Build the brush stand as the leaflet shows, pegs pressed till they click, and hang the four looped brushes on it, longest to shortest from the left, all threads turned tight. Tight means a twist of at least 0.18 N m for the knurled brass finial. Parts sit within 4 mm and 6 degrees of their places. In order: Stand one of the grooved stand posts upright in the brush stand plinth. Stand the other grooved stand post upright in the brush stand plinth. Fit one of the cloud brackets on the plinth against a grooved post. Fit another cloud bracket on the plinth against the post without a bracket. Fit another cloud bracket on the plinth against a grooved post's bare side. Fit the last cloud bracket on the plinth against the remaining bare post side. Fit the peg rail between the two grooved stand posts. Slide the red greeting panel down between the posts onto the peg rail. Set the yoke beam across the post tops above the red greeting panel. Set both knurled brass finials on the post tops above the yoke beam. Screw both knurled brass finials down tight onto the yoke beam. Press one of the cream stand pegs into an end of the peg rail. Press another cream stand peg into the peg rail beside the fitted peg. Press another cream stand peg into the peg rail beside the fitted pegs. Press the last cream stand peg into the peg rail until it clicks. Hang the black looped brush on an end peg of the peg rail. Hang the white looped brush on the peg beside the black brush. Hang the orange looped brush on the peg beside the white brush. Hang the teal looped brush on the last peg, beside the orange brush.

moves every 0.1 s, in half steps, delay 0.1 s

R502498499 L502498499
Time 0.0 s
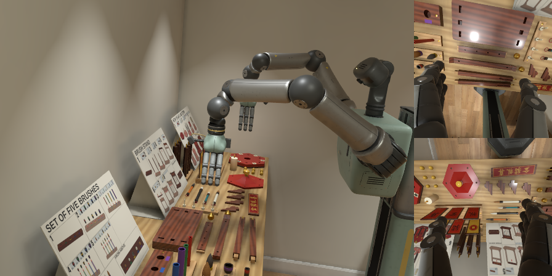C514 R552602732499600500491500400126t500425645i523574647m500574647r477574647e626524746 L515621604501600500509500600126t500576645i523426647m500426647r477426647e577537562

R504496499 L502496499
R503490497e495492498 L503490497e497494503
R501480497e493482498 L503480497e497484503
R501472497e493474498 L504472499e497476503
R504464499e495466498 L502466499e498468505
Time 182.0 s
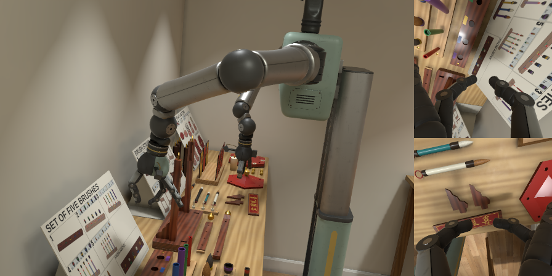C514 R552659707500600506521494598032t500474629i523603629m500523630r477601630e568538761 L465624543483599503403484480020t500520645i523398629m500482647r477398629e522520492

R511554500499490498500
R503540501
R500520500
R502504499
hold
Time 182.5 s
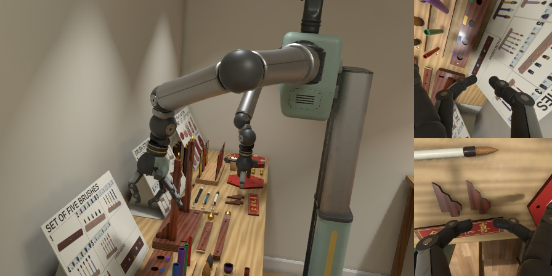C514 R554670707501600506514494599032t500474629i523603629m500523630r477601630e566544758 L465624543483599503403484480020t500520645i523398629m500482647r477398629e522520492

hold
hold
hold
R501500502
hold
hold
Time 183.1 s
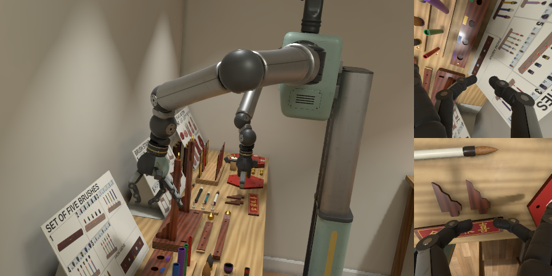C514 R554670707501600506514494599032t500474629i523603629m500523630r477601630e566544758 L465624543483599503403484480020t500520645i523398629m500482647r477398629e522520492

hold
R513524506
R521546511498500501500
R518534508
R508510503
hold
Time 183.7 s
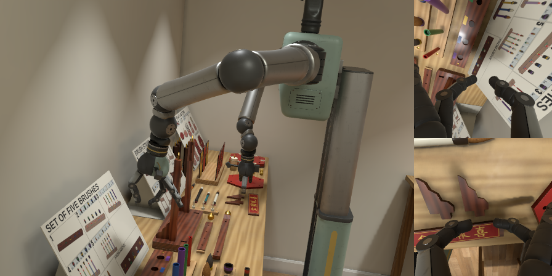C514 R557676709501600505514495599032t500474629i523603629m500523630r477601630e567547758 L465624543483599503403484480020t500520645i523398629m500482647r477398629e522520492

hold
R502510499501498502500
R503522497
R503528497500498500500
R502526499
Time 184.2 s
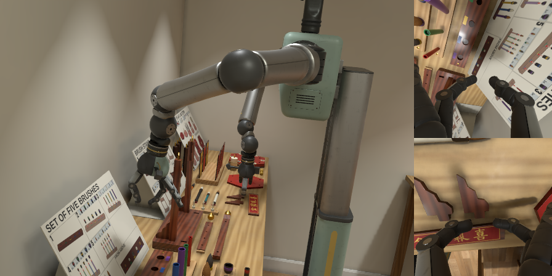C514 R557679709500600505513495599032t500474629i523603629m500523630r477601630e566549757 L465624543483599503403484480020t500520645i523398629m500482647r477398629e522520492

R501516502
R502504499
hold
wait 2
R501502502
R501506502
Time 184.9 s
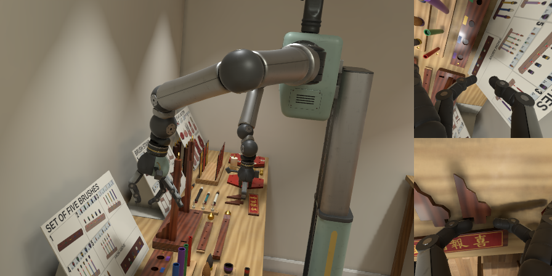C514 R557682708500600505512495599032t500474629i523603629m500523630r477601630e565551755 L465624543483599503403484480020t500520645i523398629m500482647r477398629e522520492

R502510499
R502508499
R502508499
R503498501
Rt500499502
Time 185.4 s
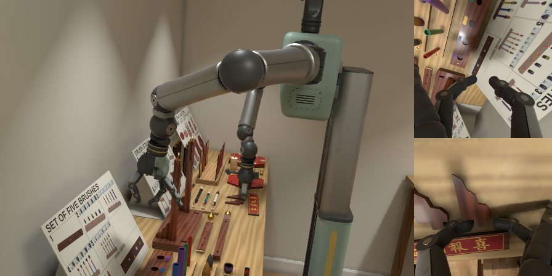C514 R557684708500600505512495599031t500475627i523603629m500523630r477601630e565552755 L465624543483599503403484480020t500520645i523398629m500482647r477398629e522520492

hold
hold
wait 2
R503502501t500503500m500497500
Rt500505500m500495500
hold
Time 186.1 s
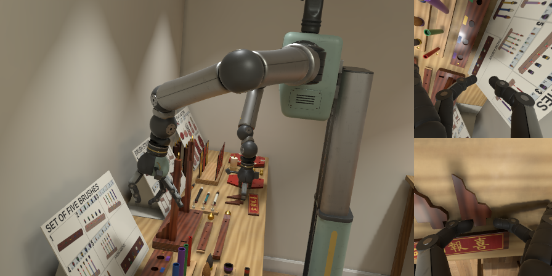C514 R557684708500600505513495599031t500475629i523603629m500523630r477601630e565552755 L465624543483599503403484480020t500520645i523398629m500482647r477398629e522520492

Rm500495500
Rt500503500m500495500
Rm500495500
Rt500503500m500495500
Rt500503500m500498500
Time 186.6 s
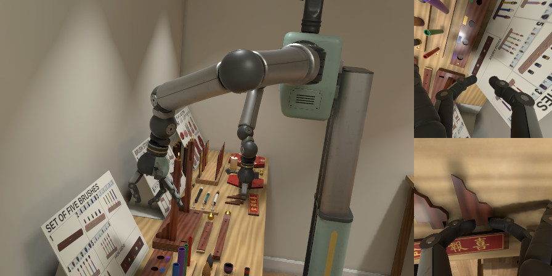C514 R557684708500600505512495599019t500480628i523603629m500516630r477601630e565552755 L465624543483599503403484480020t500520645i523398629m500482647r477398629e522520492

Rt500501499i500499501m500497498r500501499
Rt500503498i500496503m500493496r500498502
Rt500505497i500493506m500489494r500494505
Ri500493506m500490495r500492506
Rt500507498i500494505m500489495r500492506
Ri500494505r500494505
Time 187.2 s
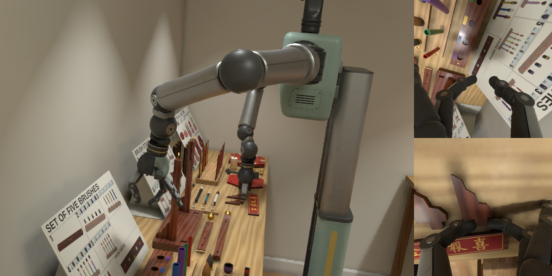C514 R557684709500600505512495599015t500481628i523597634m500513630r477595635e565552755 L465624543483599503403484480020t500520645i523398629m500482647r477398629e522520492

R500498500i500493505r500493504
R500486500
R499468498500502500500
R496446495497508499500
R489428489497518497500
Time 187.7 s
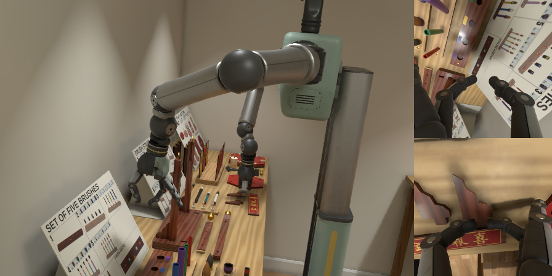C514 R557679708501600506514494599015t500481629i523587641m500513630r477584643e566550756 L465624543483599503403484480020t500520645i523398629m500482647r477398629e522520492

R473416478493540494500
R458410467492560490500
R452406463491570488500
R449404462491572488500
R449404462491572486500e477466502
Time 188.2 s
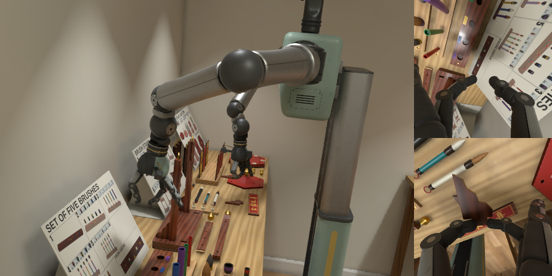C514 R547656701507600496557499582015t500481629i523587642m500513630r477583644e566541760 L465624543483599503403484480020t500520645i523398629m500482647r477398629e522520492

R451406461491572486500e475464501
R451406461492572484500e474466499
R451406461493572481500e474466499
R449404462494570479500
R449406462495568474500 L503496503500502500500t500501500m500499500
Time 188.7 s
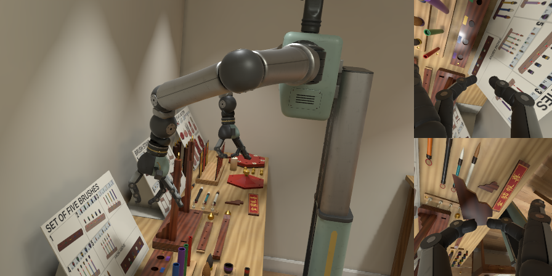C514 R533630690513597481596493528015t500481629i523587642m500513630r477583644e561531760 L465624543483599503403484480020t500520645i523398629m500482647r477398629e522520492

R449406462494568472500 L512478515505508502500t500504500m500496500
R452408463493568471500 L522456530508516505500t500507500m500493500
R452410463495568470500 L537430548513526506500
R454416462495566470500 L544414560515534507500
R451428461496566467500e462472484 L546408566518536508500
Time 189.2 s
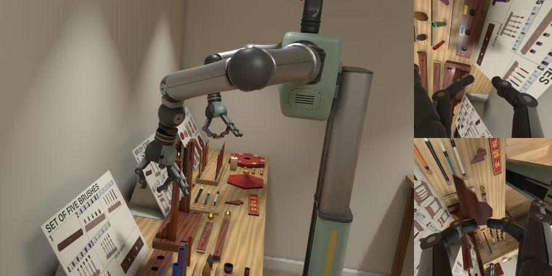C514 R519605679521591465589467468015t500481629i523587642m500513630r477583644e554524758 L471612551481597513402481493032t500525645i523398629m500476647r477398629e527518488

R452446463497564465500e459470483 L546410566519536506500
R447462462498562460500e455486476 L544408567519536506500
R449480462499558458500 L544412565518536508500
R449492462500560455500 L540412572521538509500
R452498463502558454500 L537418580521540511500
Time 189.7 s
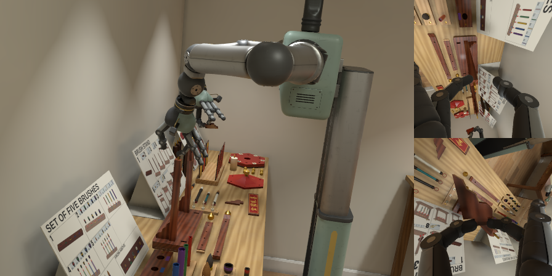C514 R505594668528582450541443429015t500481629i523587642m500513630r477583644e543520752 L482588569481592535407472522034t500527645i523398629m500475647r477398629e536514484

R452500463502556454500 L519434591523544517500
R452500465502556454500 L500454603526546522500
R450500463503556452500 L482476611529546525500
R450502463506554448500 L467492615530544529500e445506529
R449502462507550446500e454510453 L460502616531542531500e438510540
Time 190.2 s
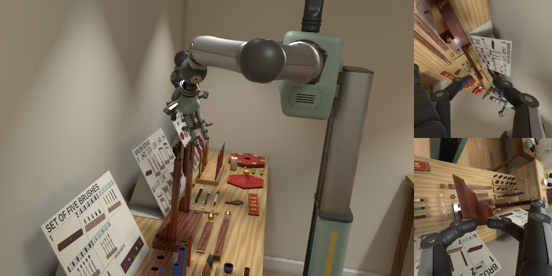C514 R492594657532570436473443423015t500481629i523587642m500513630r477583644e533527743 L483575596485577561429448548034t500527645i523398629m500475647r477398629e532513486

R451500461507546446500e456500451 L460502609529540532500
R451498461509544445500e455506442 L468502591524534525500
R453500460508544443500e454508440 L479502570520526518500
R453498460508544443500e458510439 L489502538511512513500
R454498464509542445500e462512439 L498500511504502505500
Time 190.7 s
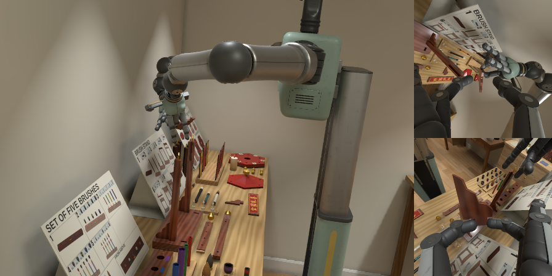C514 R477595646537558427421477443015t500481629i523587641m500513630r477583644e521529729 L474575620492559580459425552034t500527645i523398629m500475647r477398629e516516496

R465500469508538452500e471512451
R474500478506528466500e480508465
R487498488504516481500
hold
L501498502
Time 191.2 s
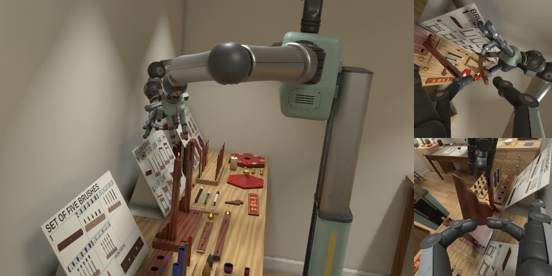C514 R469595639535550421407509465015t500481629i523587641m500513630r477583644e515532719 L474575621491559581460424551034t500527645i523398629m500475647r477398629e515516497

hold
hold
hold
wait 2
Rt500507496m500490496
hold
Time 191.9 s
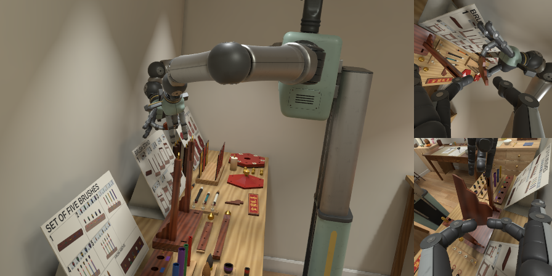C514 R469595640535550421407509465015t500481629i523587641m500513630r477583644e515532720 L474575621491559581460424551034t500527645i523398629m500475647r477398629e515516497

hold
L502498510491504499500t500497499m500504499
Rt500508496m500488494 L501498521480508497500t500494498i500504503m500509497r500503503
R505498502 L498496535468512495500t500498499i500499500m500503499r500501500
L499498543459514494500m500499500r500500499
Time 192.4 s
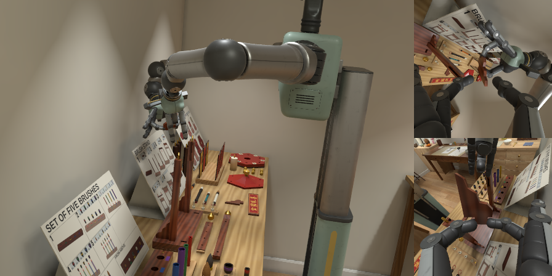C514 R469595639535551421407509465014t500482628i523587641m500513631r477583644e515532720 L474575622494564577461428557029t500525645i523398630m500478646r477398630e511514501

L500500545457514495500t500501501
L500504540464512494500t500501501r500496496
L504512526477508496500r500496496
L506514515
L506508504
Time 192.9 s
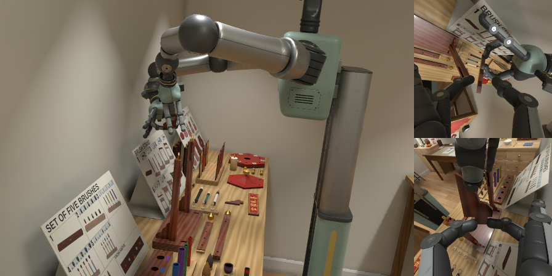C514 R469595640535550421407509465014t500482629i523587641m500513631r477583644e515532720 L473578632506585552465452581030t500525645i523397629m500477646r477401633e496502525

L504502499
Lr500496496
hold
hold
hold
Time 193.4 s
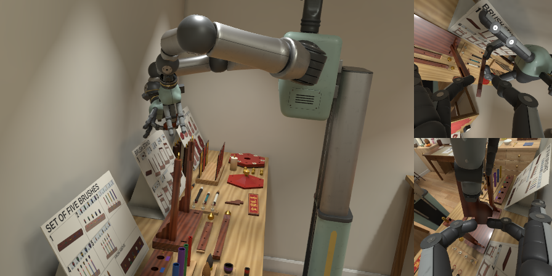C514 R470595640535550421407509465014t500482629i523587641m500513631r477583644e515532720 L473579633506585552465453581030t500525645i523397629m500477646r477402633e495503526

L498510501503504503500r500496496
L496522501507508506500
L498526507
L501524515
L505516513r500494494
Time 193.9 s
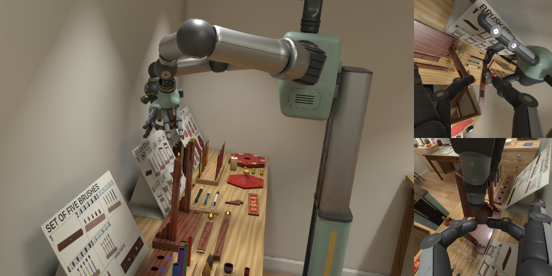C514 R470595640535550421407509465014t500482629i523587641m500513631r477583644e515532720 L472583634506584554470450581030t500525645i523397629m500477646r477402633e495506526

hold
hold
Lt500498500m500500501r500496496
Lt500495500m500504501
Lt500495500
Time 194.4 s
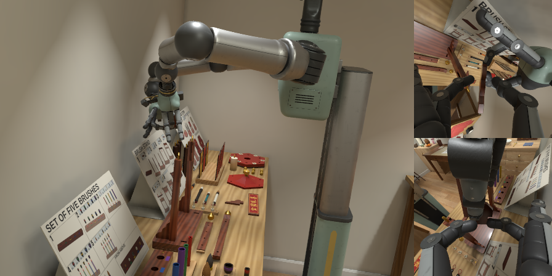C514 R470595640535550421407509465014t500482629i523587641m500513631r477583644e515532720 L472585635506584554470450581030t500524645i523397629m500477646r477401632e494507527

Lt500495500m500505500
Lt500495500m500506500
Lt500495500m500506500r500496496
Lt500495500m500506500
Lt500495500m500506500
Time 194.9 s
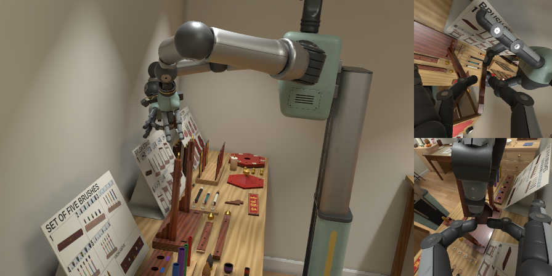C514 R470595640535550421407509465014t500482629i523587641m500513631r477583644e515532720 L472585635505584554470450581016t500518645i523397629m500484647r477402633e494507527

Lt500495500m500506500
Lt500495500m500506500
Lt500495500m500506499
Lt500495498i500501501m500509496r500496496
Lt500486493i500505505m500524487r500498499
Lt500477487i500506505m500536476r500502501
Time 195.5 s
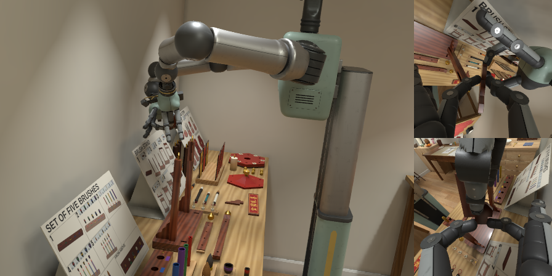C514 R470595640535550421407509465014t500482629i523587641m500513631r477583644e515532720 L472585635506584554470450581005t500512646i523397629m500490648r477402633e494507527

Lt500475485i500506505m500538473r500505504
Lt500475485i500506505m500538473r500506505
Li500506505m500538474r500507505
Lt500476486i500507505
Li500506504
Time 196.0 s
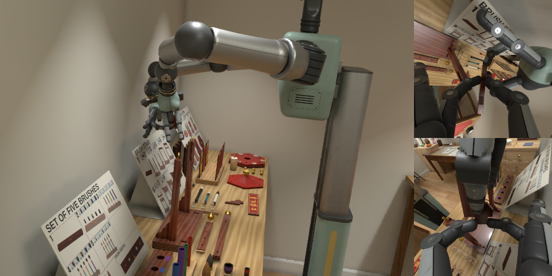C514 R470594640535550421407509465014t500482629i523587641m500513631r477583644e515532720 L472585635506584554470450581001t500510644i523405636m500491646r477407637e494507527

Rt500506498i500501499m500490495r500505497
Rt500502499i500501500m500497498r500502499 Li500504503r500497498
Rt500499500m500501500r500500501 Li500505503
Ri500501499r500499501
Rt500498500m500501500 Li500501500
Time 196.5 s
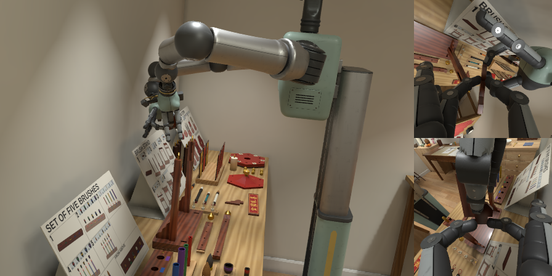C514 R470594640535550421407509465015t500482629i523586642m500514631r477584643e515532720 L472585635506584554470450581001t500510644i523412641m500491646r477415642e494507527

Rt500498500m500501500 Li500501500
Rt500496500i500503498m500504500r500503498 Li500502501
Rt500492501i500507496m500509499r500508495 Li500504502
Rt500490501i500511492m500510499r500513491
Rt500494501i500511492r500513491
